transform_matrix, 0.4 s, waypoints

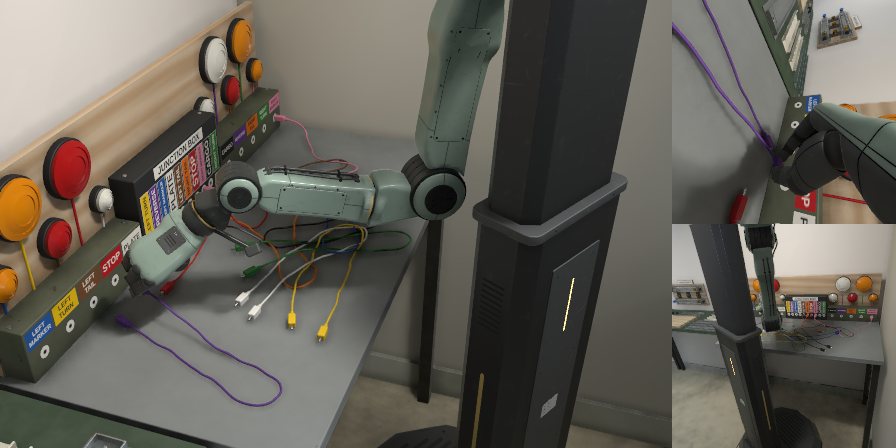R 380 468 60, 63 12 -77, -18 98 0, 1, tips 20 43 148, 21 71 150, 8 54 75, -13 52 67. Base. Camera -670 940 880, 63 -56 -54, -67 -74 -1
matrix: -0.754 -0.184 0.630 0.380 -0.140 0.983 0.119 0.468 -0.641 0.002 -0.767 0.060; gripper: 0.001; thumb: 0.020 0.043 0.148; index: 0.021 0.071 0.150; middle: 0.008 0.054 0.075; ring: -0.013 0.052 0.067
base: 0.000 0.000 0.000

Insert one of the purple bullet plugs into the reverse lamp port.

matrix: -0.754 -0.184 0.630 0.410 -0.140 0.983 0.119 0.427 -0.641 0.002 -0.767 0.070; gripper: 0.000; thumb: 0.021 0.049 0.146; index: 0.022 0.064 0.148; middle: 0.008 0.054 0.076; ring: -0.013 0.051 0.067
